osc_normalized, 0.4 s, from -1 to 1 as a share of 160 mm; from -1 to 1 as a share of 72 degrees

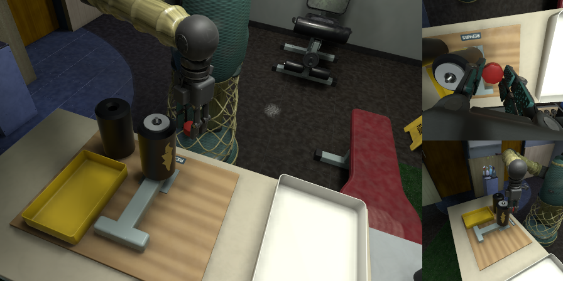R 868 3 280, 0 0 -100, 63 78 0, 39. Camera 1414 43 778, -71 2 -71, -7 99 9

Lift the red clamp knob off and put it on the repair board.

[0.044, 0.174, -0.284, 0.002, -0.004, -0.232, 0.46]
